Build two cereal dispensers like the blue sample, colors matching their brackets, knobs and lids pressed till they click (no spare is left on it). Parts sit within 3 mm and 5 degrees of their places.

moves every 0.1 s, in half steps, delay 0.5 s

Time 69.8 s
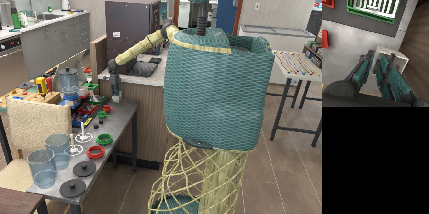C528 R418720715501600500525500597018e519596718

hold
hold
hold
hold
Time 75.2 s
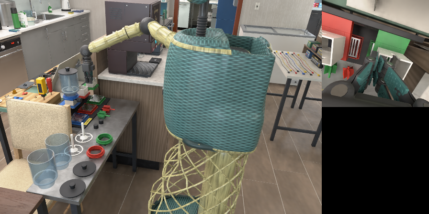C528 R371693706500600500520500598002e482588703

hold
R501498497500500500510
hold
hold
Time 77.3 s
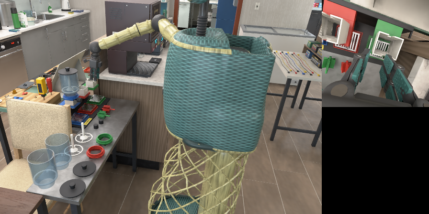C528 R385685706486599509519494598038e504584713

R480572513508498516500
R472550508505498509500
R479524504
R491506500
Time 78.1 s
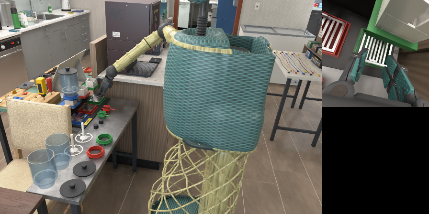C528 R391719710455586524519483597044e511597716

hold
R496504500502502499491
R483514507
R480524508
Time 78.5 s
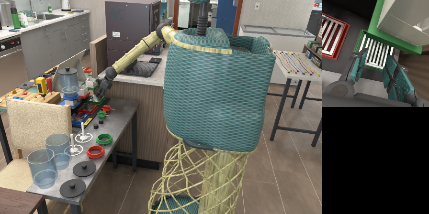C528 R390720709454586524519483597044e510597716

R487530505
R496524502
hold
hold
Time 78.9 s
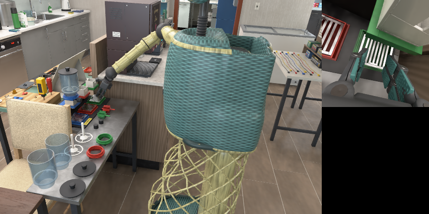C528 R390720710455586525519482596043e509597715

hold
R500498500500500500494
hold
hold
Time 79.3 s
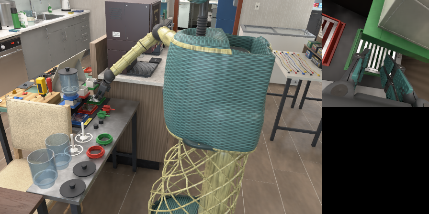C528 R387726711455586525520482596035e503599713

hold
R501498497500500500471
hold
hold
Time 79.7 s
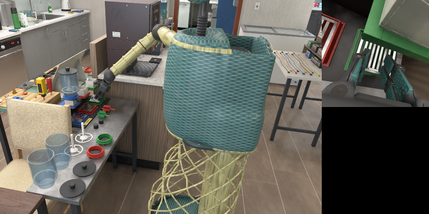C528 R387726711455586525520482596031e503599713

hold
hold
hold
hold
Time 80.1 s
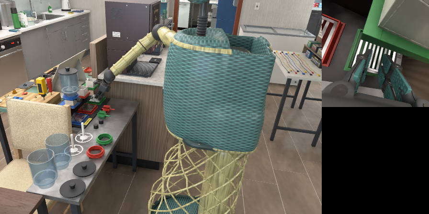C528 R387726711455586525520482596023e503599713

hold
R500500500
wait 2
R500484500
R501470502
R506464499497500504500
R512468494493498508500
R521474493488498515500
R528480492482500518500
R521488493487500514500
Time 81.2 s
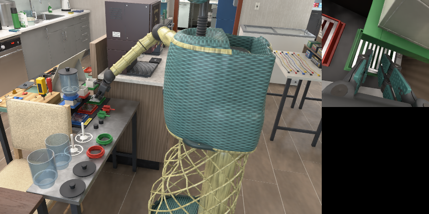C528 R387725711455586525520482596023e503598714

R507494496
hold
R501498497
R499498498
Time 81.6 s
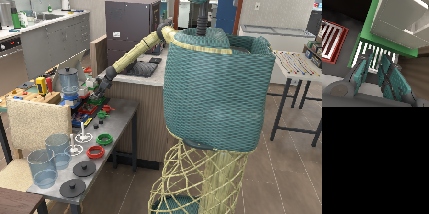C528 R388719711451585522520486597023e513598716

R486508503
R471522506
R474524502499498498500
R487516500
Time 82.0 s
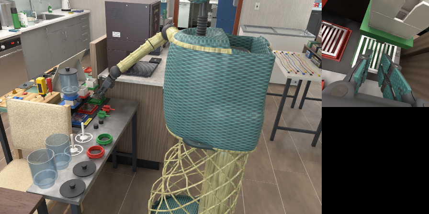C528 R392718711445582516520495598023e519599718

R498510501
R502512499
R503510496
R503506496
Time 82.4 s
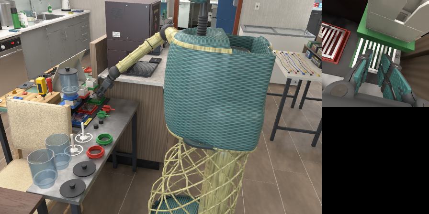C528 R389720712445582516520495598023e515599717

R503504496499500498500
R501504497497500495500
R499504498495500494500
R497502499495500494500
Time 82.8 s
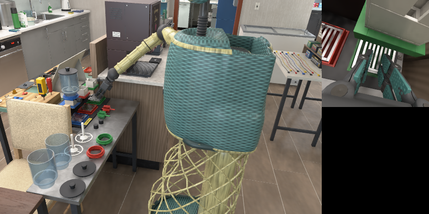C528 R387723711446583515519495598023e511600716

R497504499496500493500
R498504501495500491500
hold
hold
